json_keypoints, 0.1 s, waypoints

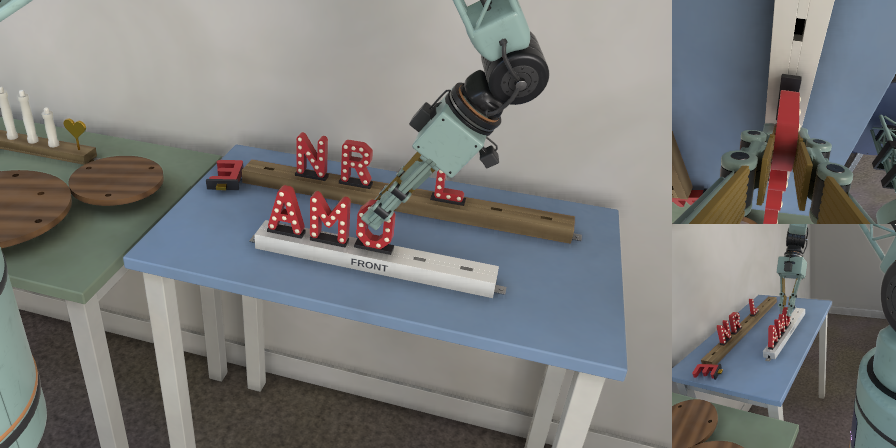R 517 -509 870, -1 54 -84, -100 -1 0, 18. Camera -467 -734 1495, 80 25 -54, 31 -95 3
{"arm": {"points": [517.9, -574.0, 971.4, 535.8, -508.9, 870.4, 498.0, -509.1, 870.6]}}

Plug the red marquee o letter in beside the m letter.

{"arm": {"points": [515.9, -570.2, 953.3, 525.7, -505.1, 852.5, 505.7, -505.3, 852.4]}}
